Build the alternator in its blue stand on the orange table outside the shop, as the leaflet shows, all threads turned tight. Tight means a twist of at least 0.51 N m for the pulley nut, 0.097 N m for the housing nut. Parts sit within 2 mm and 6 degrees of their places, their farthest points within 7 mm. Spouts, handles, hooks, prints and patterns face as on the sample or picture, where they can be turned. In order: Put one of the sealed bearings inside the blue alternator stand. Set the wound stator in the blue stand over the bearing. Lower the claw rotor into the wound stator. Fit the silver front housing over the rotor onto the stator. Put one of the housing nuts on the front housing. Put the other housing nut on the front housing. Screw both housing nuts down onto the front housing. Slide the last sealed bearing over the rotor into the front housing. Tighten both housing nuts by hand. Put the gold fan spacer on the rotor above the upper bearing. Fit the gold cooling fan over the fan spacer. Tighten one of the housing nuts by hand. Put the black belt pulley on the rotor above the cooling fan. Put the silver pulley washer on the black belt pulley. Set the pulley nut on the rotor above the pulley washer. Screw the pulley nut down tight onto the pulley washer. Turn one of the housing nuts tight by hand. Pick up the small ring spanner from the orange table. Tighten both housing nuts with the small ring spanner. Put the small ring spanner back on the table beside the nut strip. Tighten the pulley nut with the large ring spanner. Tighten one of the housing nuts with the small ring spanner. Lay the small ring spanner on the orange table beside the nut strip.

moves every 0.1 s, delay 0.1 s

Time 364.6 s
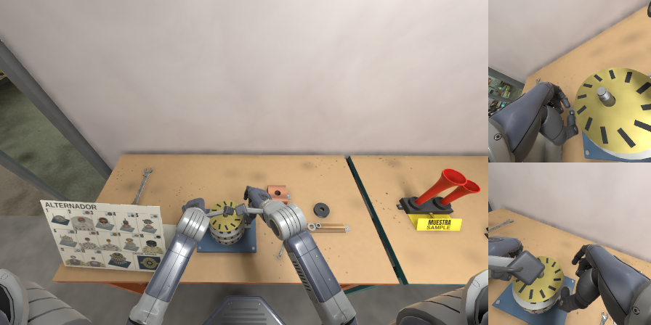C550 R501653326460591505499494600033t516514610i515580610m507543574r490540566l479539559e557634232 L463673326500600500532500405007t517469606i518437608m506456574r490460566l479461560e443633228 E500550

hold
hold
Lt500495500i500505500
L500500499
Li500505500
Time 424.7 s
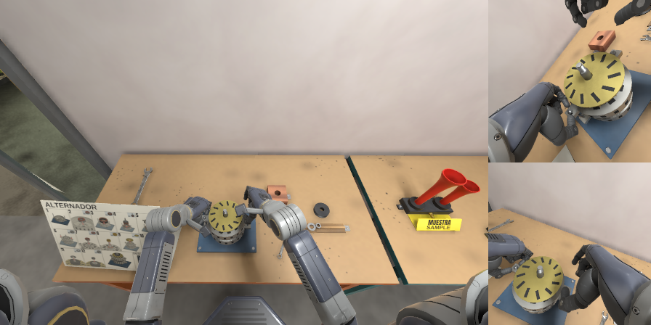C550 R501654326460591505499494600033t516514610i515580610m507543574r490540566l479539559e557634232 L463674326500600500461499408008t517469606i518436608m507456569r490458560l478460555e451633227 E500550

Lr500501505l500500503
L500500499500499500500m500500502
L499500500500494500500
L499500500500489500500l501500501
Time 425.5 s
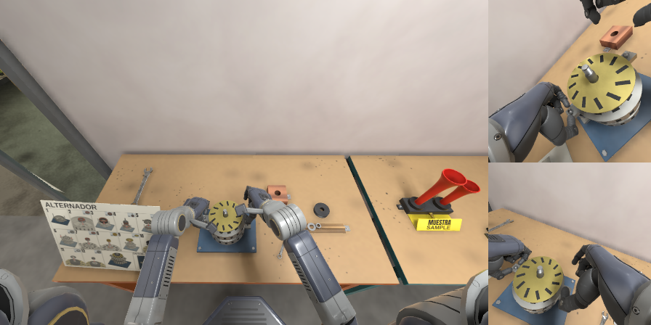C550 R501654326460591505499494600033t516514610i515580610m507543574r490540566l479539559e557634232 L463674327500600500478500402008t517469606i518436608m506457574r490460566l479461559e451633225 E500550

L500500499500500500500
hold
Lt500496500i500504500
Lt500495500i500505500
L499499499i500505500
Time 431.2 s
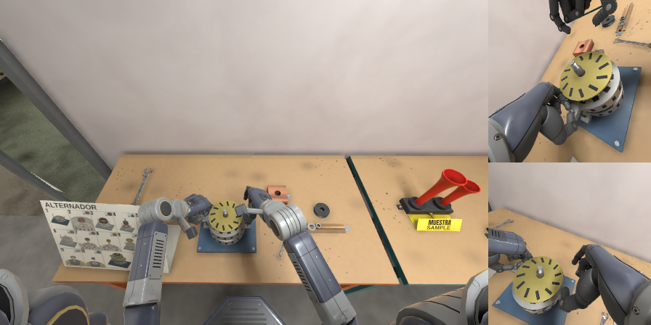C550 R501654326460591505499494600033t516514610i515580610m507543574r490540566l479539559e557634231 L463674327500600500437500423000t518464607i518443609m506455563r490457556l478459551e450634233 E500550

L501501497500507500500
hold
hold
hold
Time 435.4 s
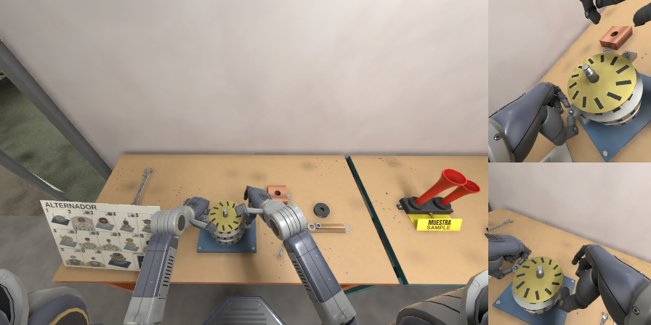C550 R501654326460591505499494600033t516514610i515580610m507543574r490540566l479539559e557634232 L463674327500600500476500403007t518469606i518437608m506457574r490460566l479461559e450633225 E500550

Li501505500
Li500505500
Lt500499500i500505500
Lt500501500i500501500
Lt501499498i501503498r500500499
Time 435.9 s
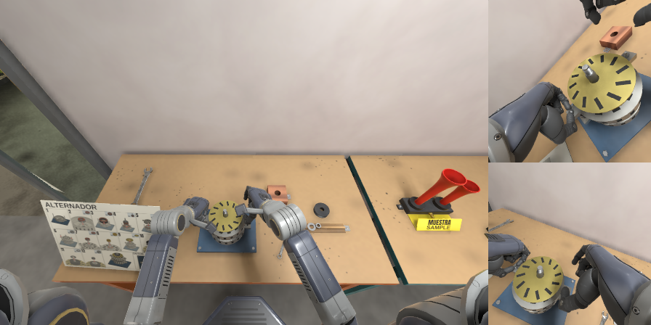C550 R501654326460591505499494600033t516514610i515580610m507543574r490540566l479539559e557634232 L463674327500600500476500403000t517465607i518444609m506457574r490460566l479461559e450633225 E500550

Lt501496497i502506496m500500497r500500497l500500498
Lt500497498i501505497
Lt500495498i501507497m500500497r500500497l501500497
Lt500494497i501508496m500500497r500500497
Lt500493497m500500497r500500497l501499498
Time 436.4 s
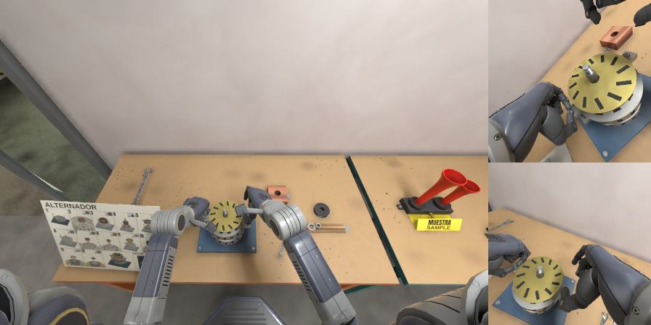C550 R501654326460591505499494600033t516514610i515580610m507543574r490540566l479539559e557634232 L463674327500600500476500403000t518465606i519444608m507457570r490460563l479461556e450633225 E500550

Li501509495m500500497r500500497l500500498
Lt500492496m500500497r500500497l500500498
Lt500491495i501510494m500500497r500499497l500500498
Lt501491495m500500497l500499498
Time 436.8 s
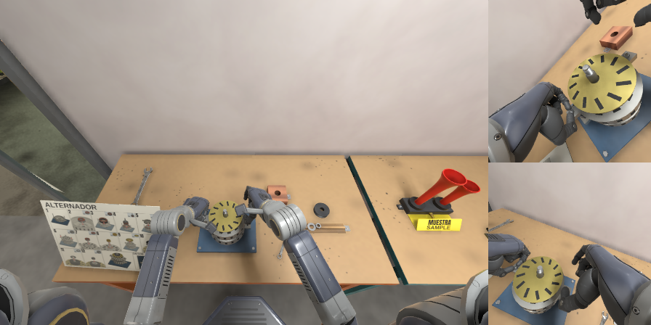C550 R501654326460591505499494600033t516514610i515580610m507543574r490540566l479539559e557634232 L463674327500600500476500403000t518464606i519444608m507457566r490460559l479460554e450633225 E500550

hold
Lm500499498r500499499l500499499
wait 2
Lt501495497i501504497m500501502r500501501l500500501
Lt500502500i500496500m500501503r500501502l500501502
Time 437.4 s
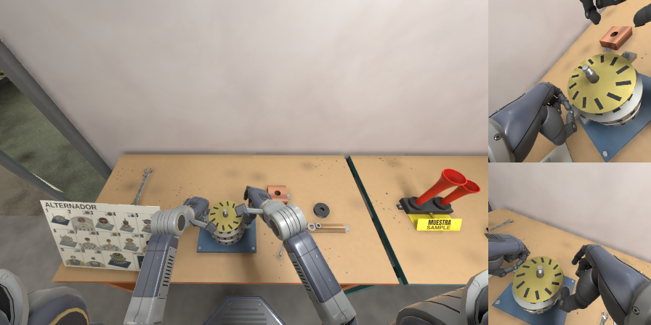C550 R501654326460591505499494600033t516514610i515580610m507543574r490540566l479539559e557634232 L463674327500600500476500403000t517464606i518444608m507456563r490459557l478459552e450633225 E500550

Lt500503500i500495500m500501503r500501503
Lm500500503r500500503l501501502
L500499499500500500500t501502500l501500502
Lm500500502r500500502
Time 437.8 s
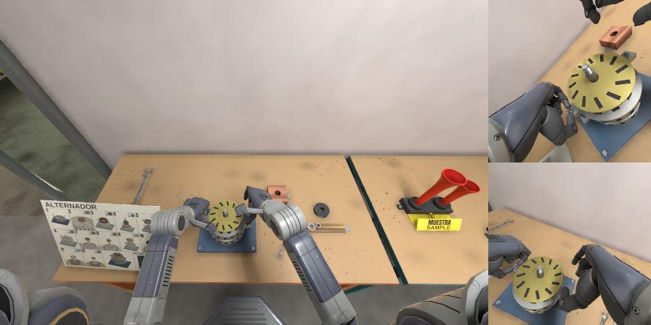C550 R501653326460591505499494600033t516514610i515580610m507543574r490540566l479539559e557634232 L463674327500600500476500403004t518467606i518439608m507457567r490460561l479460555e450633225 E500550

Lt501499500i499501500l500500501
Lt500496499i500505499m500500501r500500501l500500501
Lt501491497i502511497m500500501r500500501
Lt501488495i503513495l500500501
Lt498490496i502512495m500500501r500500501
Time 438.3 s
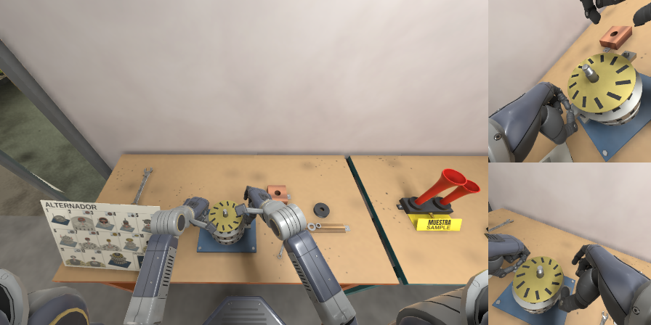C550 R501654326460591505499494600033t516514610i515580610m507543574r490540566l479539559e557634232 L463674327500600500476500403000t519464605i519443608m507457569r491460563l479460556e450633225 E500550

Lt498489495
Lm500500501
Lt499489494i502512493
L499502499
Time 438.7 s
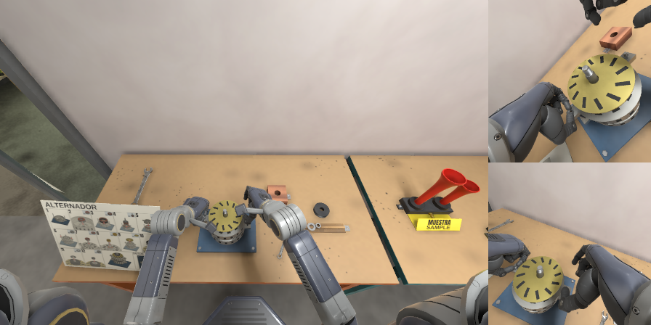C550 R501654326460591505499494600033t516514610i515580610m507543574r490540566l479539559e557634232 L463673327500600500476500403000t517464607i519443609m507457570r491460563l478460557e450633226 E500550

Lt499489494r500500501
Lt499488494
hold
hold
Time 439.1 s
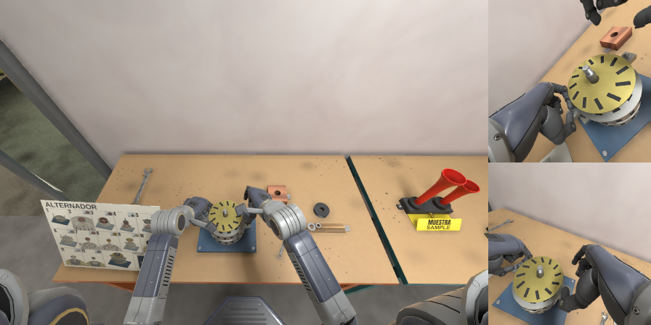C550 R501654326460591505499494600033t516514610i515580610m507543574r490540566l479539559e557634232 L463673327500600500476500403000t516463607i524444609m507457570r491460564l478460557e450633226 E500550

Lt497501499i498500499l501500501
Lt496502499i500497499
Lt497503499i501496499
L499499499t500503500i500496500
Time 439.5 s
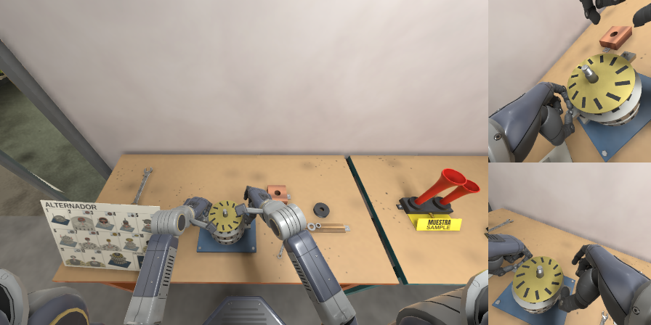C550 R501654326460591505499494600033t516514610i515580610m507543574r490540566l479539559e557634232 L463674327500600500476500403000t513464606i523443608m507457570r491460564l479460558e450633225 E500550

Lt503502500i497497500
Lt505501500i494498500
Lt505501500
Lt503498500i498503500
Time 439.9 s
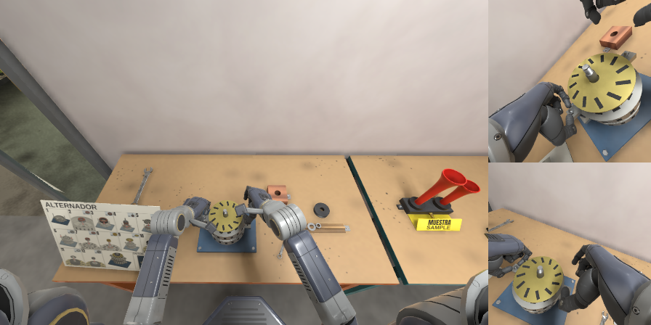C550 R501653326460591505499494600033t516514610i515580610m507543574r490540566l479539559e557634232 L463674327500600500476500403004t516467606i519439608m507457570r491460564l479460558e450633225 E500550

Lt502493498i501509498
Lt501488496i502513495
Lt499489496i502512495
hold
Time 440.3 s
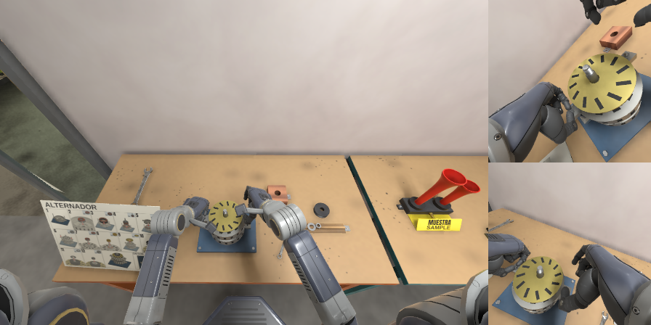C550 R501654326460591505499494600033t516514610i515580610m507543574r490540566l479539559e557634232 L463674327500600500476500403000t519462605i519443608m507457570r491460564l479460558e450633225 E500550

hold
hold
hold
Lt499492495
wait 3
Lt501492496
Lt501497498i499506496
Lt500503500i498498499
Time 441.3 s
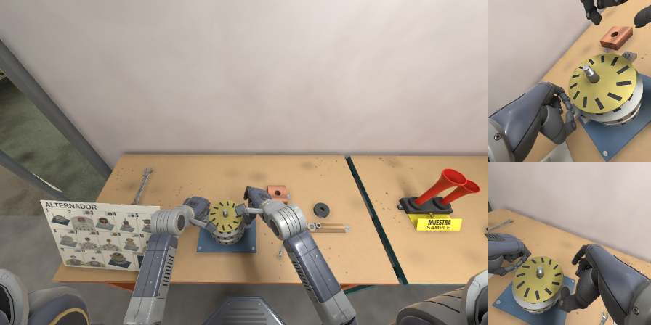C550 R501654326460591505499494600033t516514610i515580610m507543574r490540566l479539559e557634232 L463673327500600500476500403000t518462605i520444609m507457570r491460564l479460558e450633225 E500550

Lt500505500i499495499
hold
hold
hold
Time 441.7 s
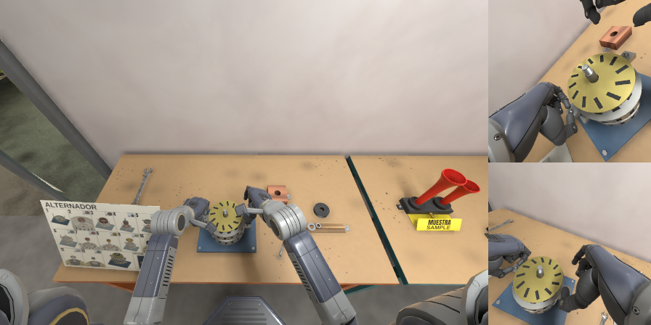C550 R501653326460591505499494600033t516514610i515580610m507543574r490540566l479539559e557634232 L463674327500600500476500403003t517466605i519439608m507457570r491460564l479460558e450633225 E500550

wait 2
Lt500501501i499499500m500500502r500500501l500501501
Lt500502501m500499504r499500502l500500502
Ll500500502
Rt500499502i500502503m500500502 Lr500500501l500500501
Rt502494508i501509510m499502516
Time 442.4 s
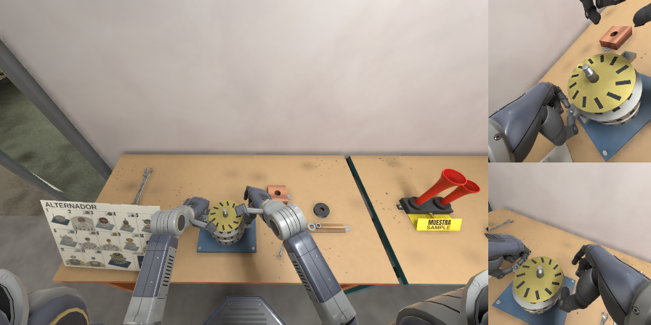C550 R501654326460591505499494600033t516514610i515580610m507543574r490540566l479539559e557634232 L463674327500600500476500403006t517468606i518438608m507456574r490460566l479460559e450633225 E500550

Rt502486513i503518513m498515536
Rt498479511i504517510m499547546
Rt498481504i506511504m501558531
Rt500491500i506503501m502539511
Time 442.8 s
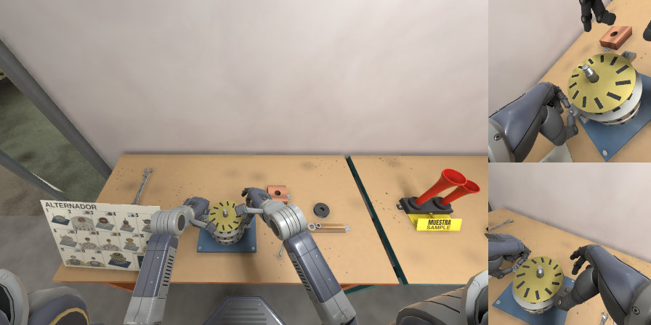C550 R501654326460591505499494600078t516494624i519601625m505574622r490540566l479539559e557634232 L463674327500600500476500403006t517468606i518438608m507456574r490460566l479461560e450633225 E500550

Rt500496499i504504499m501521500
Ri502503499
hold
R501500499t500506501i500496501m500497500 Lt500502500i500498500
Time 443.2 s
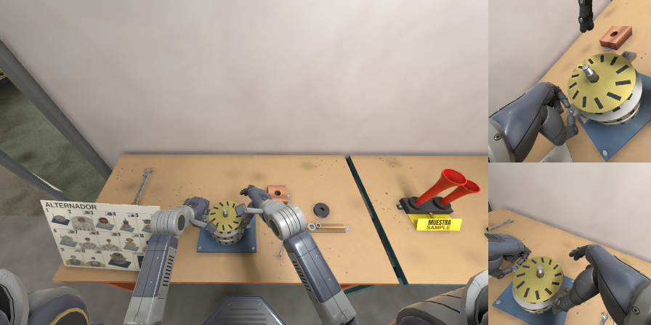C550 R501654326460591505499494600096t515488623i524605624m506606625r490540566l479539559e557634232 L463674327500600500476500403006t517468606i518438608m507456574r490460566l479461560e450633225 E500550

R509503501500503500500t500510501i500491501m500488500
R519506503500508500500t500509501
R530511505499512500500t500506500i500495500m500495500 L500491499
R538514507499515501500t500508501i500497500m500497500 L499481499
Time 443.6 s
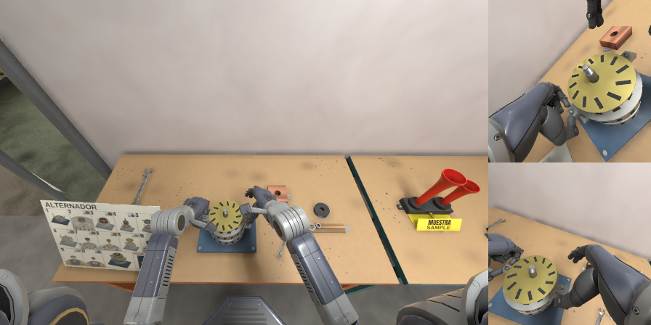C550 R507655328460591508506494600083t515498624i524597625m506595625r490540566l479539559e557634230 L463673326500600500476500403009t517470606i518436608m507456574r490460566l479461560e450633225 E500550

R542515508500517501500t500501500m500499500 L498475499
R543516508500517500500 L498473499
R543516508499517500500 L497467501503498499500
R543515509499517500500 L496460502508496499500
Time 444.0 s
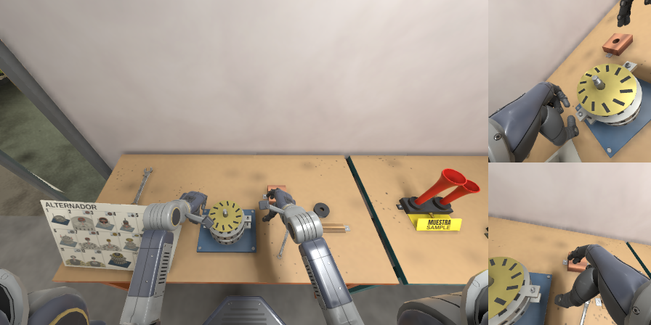C550 R525662332462591516531496595079t515500624i524594625m506594625r490540566l479539559e557633224 L462662327500600501476501403009t517470606i518436608m507456574r490460566l479461560e450633228 E500550

R543515509499518500500 L495454502511494499500
R542515508499518500500 L494450502513493498500
R542515508500517500500 L486451504513493498500
R542516509500517500500 L475456507511493498500
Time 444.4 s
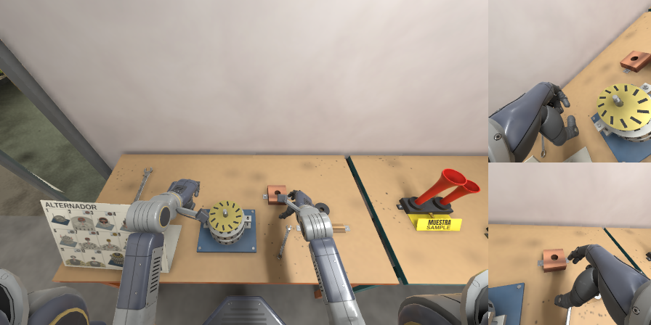C550 R543669336467591524555498584079t515500624i524594625m506594625r490540566l479539559e555633224 L459642329502598518485518403009t517470606i518436608m507456574r490460566l479461560e450633227 E500550

R542515510499517500500 L463468511509495499500
R542515509499517500500 L454480513506496499500
R542515509499517500500 L449486513505497499500
R540515508499517500500 L448487512505498500500
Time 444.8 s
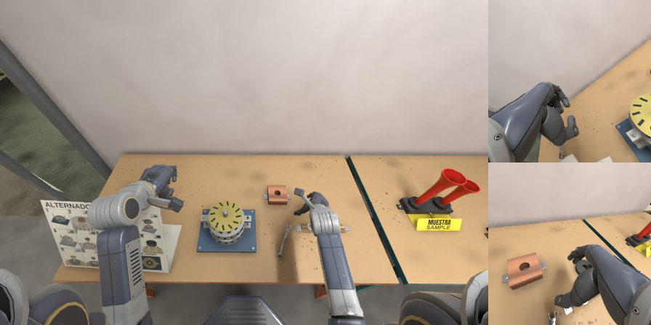C550 R562676341473591531574499567079t515500624i524594625m506594625r490540566l479539559e553634228 L442629334502596529493529405009t517470606i518436608m507456574r490460566l479461560e451634233 E500550

R537513507500518500500 L449487512504498500500
R533513506500518500500 L449487512504497500500
R530513506499515500500 L450487512505497500500
R529513506499513499500 L451488512505497499500
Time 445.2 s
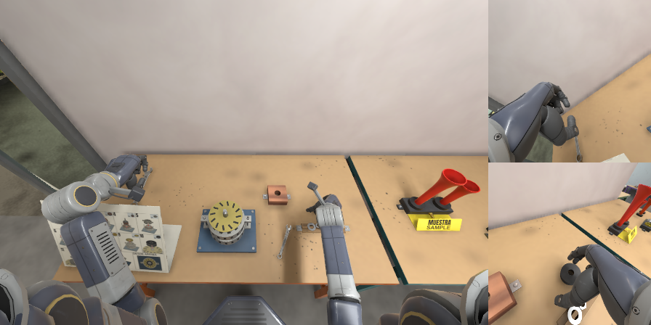C550 R578683345482592536589500546080t515500624i524594625m506594625r490540566l479539559e553635235 L420624340501593536497536407009t517470606i518436608m507456574r490460566l479461560e447635246 E500550

R523513505500510499500 L459490510503498499500
R513514503500506500500 L471492507503498500500
R506510500500503500500 L484495502
L495498499
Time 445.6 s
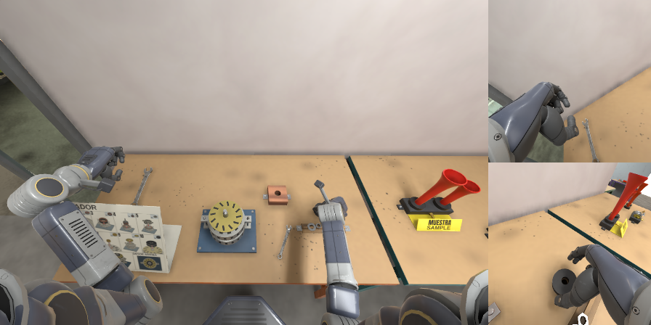C550 R587689347486592537594500535079t515500624i524594625m506594625r490540566l479539559e553635241 L404620345501591541500541409009t517470606i518436608m507456574r490460566l479461560e441633256 E500550

R501500498
hold
hold
hold
hold
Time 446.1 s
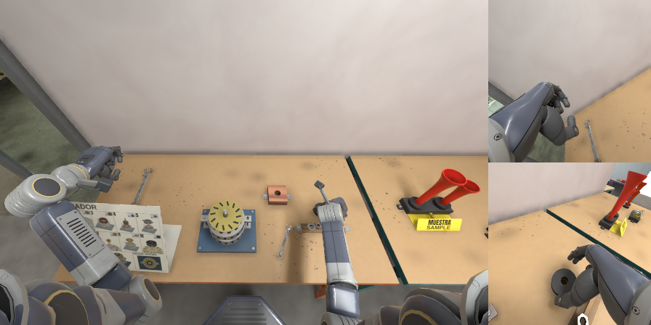C550 R587689347487592537594500534080t515500624i524594625m506594625r490540566l479539559e553635242 L403620345500591541500541409009t517470606i518436608m507456574r490460566l479461560e440633257 E500550

L501500500
hold
hold
hold
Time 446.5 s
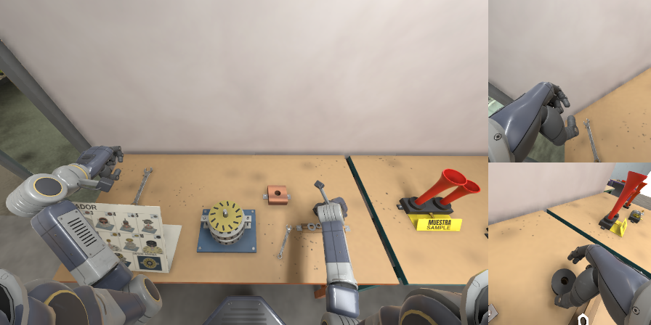C550 R587689347487592537594500534080t515500624i524594625m506594625r490540566l479539559e553635241 L404620345500591541500541409009t517470606i518436608m507456574r490460566l479461560e440633257 E500550

R500508499
R500515499499501500500
R500517499
R500514500
